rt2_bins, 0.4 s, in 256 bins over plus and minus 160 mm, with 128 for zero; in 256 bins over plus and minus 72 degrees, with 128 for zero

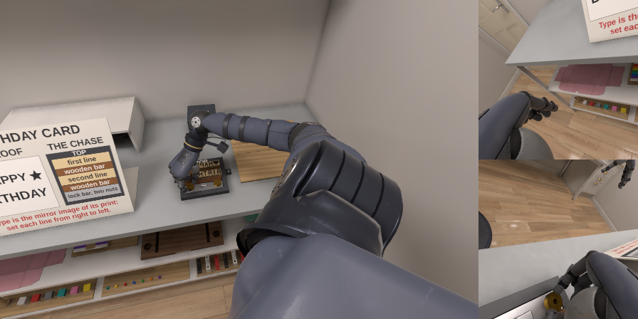R 448 -367 35, -1 0 -100, 18 98 -1, 9, tips 13 30 124, 16 65 125, 7 43 64, -10 41 58, -22 41 52. L 611 227 99, 0 0 -100, -100 0 0, 96, tips 15 12 123, 21 -106 124, 4 -106 125, -13 -107 122, -28 -104 102. Base. Head -60 48. Camera 89 -68 655, 33 -58 -75, -87 -50 0

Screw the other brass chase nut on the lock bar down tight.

0 128 129 128 128 128 55 255 128 128 128 128 128 128 128 129 128 128 129 127 128 129 127 128 128 128 128 128 128 0 128 128 128 128 128 128 128 128 128 128 128 128 128 128 128 128 128 128 128 128
